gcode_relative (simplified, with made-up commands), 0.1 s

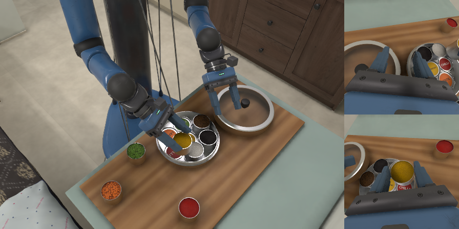R 517 -106 903, 65 47 -60, 59 -81 0, 57. L 485 81 894, 79 -12 -60, -15 -99 0, 58. Camera 897 -353 1613, -53 30 -80, 48 88 1

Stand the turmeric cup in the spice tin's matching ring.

T1 G91 G1 X-11.0 Y12.8 Z-0.7 A0.1 B-0.1 C2.9 S45.3
T2 G91 G1 X-7.0 Y20.4 Z-1.0 A0.0 B0.3 C1.7 S58.0
